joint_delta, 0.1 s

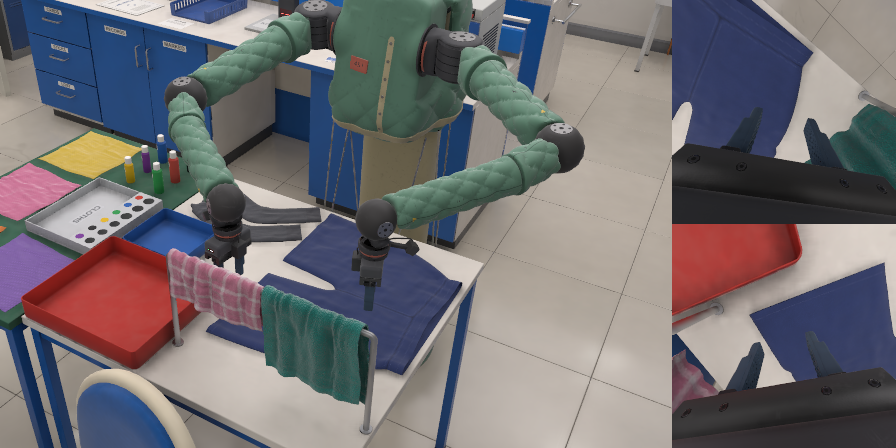R joints 81 15 -88 68 82 -86 -29, 937 31 147, 0 0 -100, -99 13 0, 55. L joints 89 51 -95 86 89 -83 -32, 880 379 194, 0 0 -100, 93 38 0, 55. Torso joints 729. Base. Camera 2046 899 1242, -73 -39 -56, -49 87 4

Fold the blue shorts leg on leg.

R487483497467492512461498 L473509500494484527413497 B500500500
